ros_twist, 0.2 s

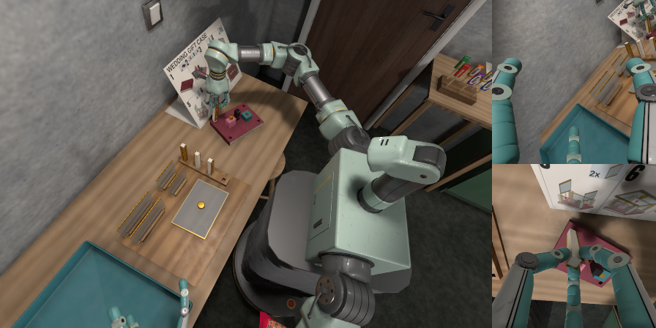R 529 -399 142, 0 0 -100, -59 -81 0, 15, tips 0 -14 145, 14 8 147, -15 8 146. L 458 337 322, 68 -73 -7, -73 -68 -10, 142, tips 0 82 147, 71 -41 147, -71 -41 147. Camera 332 302 928, 1 -50 -86, -96 -24 13

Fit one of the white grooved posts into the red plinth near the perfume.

right_twist: {linear: {x: -0.002, y: -0.001, z: -0.022}, angular: {x: 0.00, y: 0.00, z: 0.00}}
right_gripper: {position: 0.000}
right_thumb: {thumb_x: 0.000, thumb_y: 0.000, thumb_z: 0.000}
right_index: {index_x: -0.001, index_y: -0.002, index_z: -0.005}
right_middle: {middle_x: 0.005, middle_y: 0.002, middle_z: 0.000}
left_twist: {linear: {x: 0.000, y: 0.000, z: 0.000}, angular: {x: 0.00, y: 0.00, z: 0.00}}
left_gripper: {position: 0.142}
left_thumb: {thumb_x: 0.000, thumb_y: 0.000, thumb_z: 0.000}
left_index: {index_x: 0.000, index_y: 0.000, index_z: 0.000}
left_middle: {middle_x: 0.000, middle_y: 0.000, middle_z: 0.000}
